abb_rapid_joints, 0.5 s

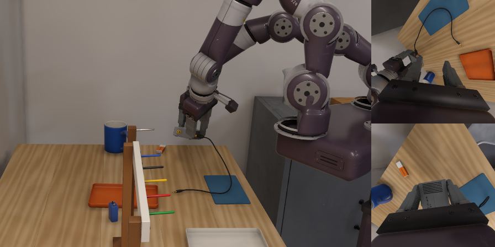R joints -38 56 14 59 -12 47 -66, 507 123 120, 15 -7 -99, -92 -37 -11, 66. L joints 35 -4 42 120 67 32 -86, 350 260 207, 38 -33 -86, -9 92 -39, 52. Torso joints 753. Camera -565 1201 652, 68 -66 -32, -68 -73 6
T_ROB_R: MoveAbsJ [-38.4,56.4,13.6,59.2,-11.8,47.0,-65.6], vmax, fine, tool0;
T_ROB_R: g_MoveTo 65.9;
T_ROB_L: MoveAbsJ [35.3,-4.0,41.7,120.0,66.7,32.4,-86.4], vmax, fine, tool0;
T_ROB_L: g_MoveTo 51.7;
Set_torso [752.6];

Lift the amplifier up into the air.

T_ROB_R: MoveAbsJ [-33.4,50.2,15.8,65.4,-3.1,45.8,-61.5], vmax, fine, tool0;
T_ROB_R: g_MoveTo 56.1;
T_ROB_L: MoveAbsJ [22.1,-4.5,56.6,115.5,106.8,40.1,-110.4], vmax, fine, tool0;
T_ROB_L: g_MoveTo 46.7;
Set_torso [751.3];
